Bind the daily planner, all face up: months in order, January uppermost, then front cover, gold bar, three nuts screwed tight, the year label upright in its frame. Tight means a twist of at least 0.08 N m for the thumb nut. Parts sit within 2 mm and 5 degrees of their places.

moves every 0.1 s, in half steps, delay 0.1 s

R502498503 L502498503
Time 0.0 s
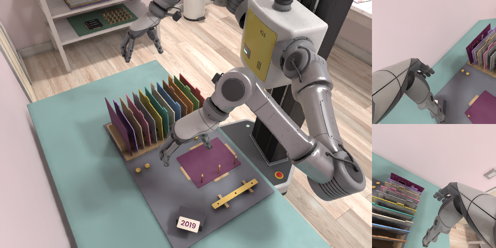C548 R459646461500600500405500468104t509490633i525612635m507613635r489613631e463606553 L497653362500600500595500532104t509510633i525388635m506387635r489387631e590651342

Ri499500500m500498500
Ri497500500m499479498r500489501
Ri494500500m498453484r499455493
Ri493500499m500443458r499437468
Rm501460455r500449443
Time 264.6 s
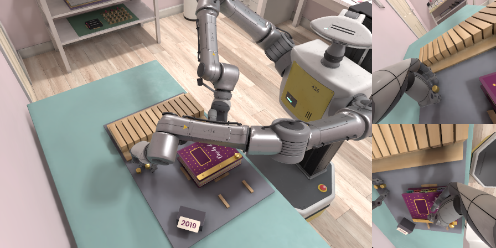C548 R518692403479518404504598518000t517539634i517563635m507547581r489543571e521615519 L464708386500600500574500432025t515471634i526430635m507431635r489456571e567651370

Li500504500m500505500
Rm500502503 Lt501493499i500504500m500505500
Lt501492499i500504500m500505500
Lt501492499i500504500m500505500
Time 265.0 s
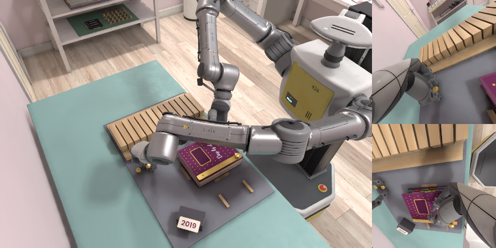C548 R518692403479518404504598518000t517539634i517563635m507547581r489543571e521615519 L464708386500600500574500432017t515469635i526435635m507437636r489456571e567651370

Lt500498499i500505500m500501499
Li500505500m500500499
Rm499503502 Li500503500
Lt501492499i499500499m500504499
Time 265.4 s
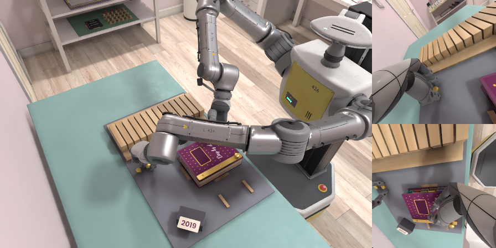C548 R518692403479518404504598518000t517539634i517563635m507547581r489543571e521615519 L464708386500600500574500432012t516467634i526440636m507438636r489456571e567651370

Lt501487497i499502498m500506498r500500497
Lt502485496i499504498m499507497
Lt501486496r500500497
L501496502t501487496r500500497
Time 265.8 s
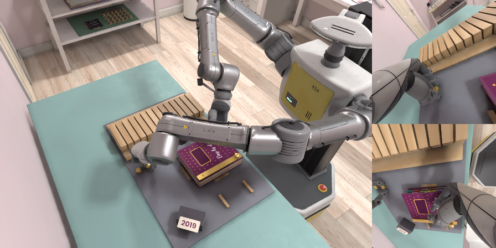C548 R518692403479518404505598518000t517539634i517563635m506547580r489543571e521615519 L464708386500600500574500433010t516465634i526439635m507439635r489456569e567651370

L501488502t501487497r500500497
Rm500502502 L504468499498494501500t501488497i499505498r500500497
L510444497498484501500t501488497m500507497r500499497
L522428499500468500500t501488496r500499497
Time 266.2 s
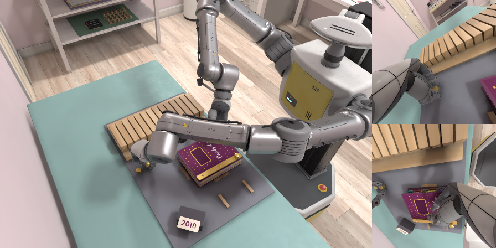C548 R518692403479518404505598518000t517539634i517563635m506547580r489543571e521615519 L464705386500600500575500434009t516464634i526439635m506439635r489456565e568649370

Rm500502503 L536426499500446500500t501488496r500499497e560390487
L555442498500428500500t500488496e573358512
L569466497500418500500t500489497r500499498e572346557
L577484494500412500500t500489497r500498499e561358596
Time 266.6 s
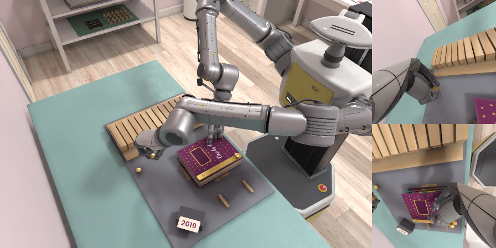C548 R518692403479518404505598518000t517539634i517563635m507547580r489543571e521615519 L471692386500600499594499465009t516464634i526440635m506439635r489455561e580626368

L579490493500410500500t500489497e548382623
L579492493500412500500t500488497e537414631
L579492493497412500500t500488497e530440614
L576494493497410500500t500488497e521464581
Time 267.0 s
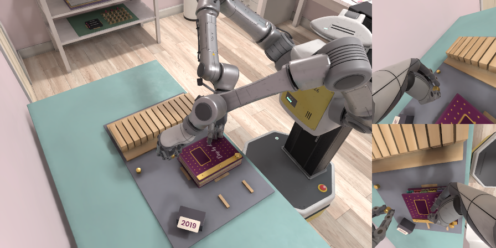C548 R518692403479518404504598517000t517539634i517563635m507547580r489543571e521616519 L487689384500600501596500528009t516464634i526440635m506439635r489453560e592600392

L571496493499410498500t500488496e513482542
L564500496498410497500t500488496e500498507
Rm499503502 L555502498498412497500t500488496e486512480
L550504498498412497500t500489497e474524464
